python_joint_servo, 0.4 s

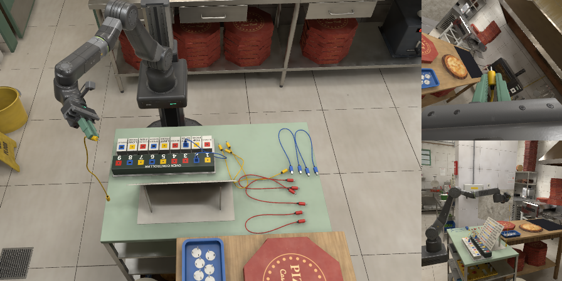R joints 23 35 44 79 55 49, 781 -128 592, 86 51 -3, 30 -45 84, 14. Torso joints 537. Base. Camera 1491 225 1536, -58 1 -81, 3 100 -1
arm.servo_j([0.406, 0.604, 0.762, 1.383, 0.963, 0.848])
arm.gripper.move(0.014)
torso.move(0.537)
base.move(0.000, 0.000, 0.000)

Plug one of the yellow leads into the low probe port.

arm.gripper.move(0.000)
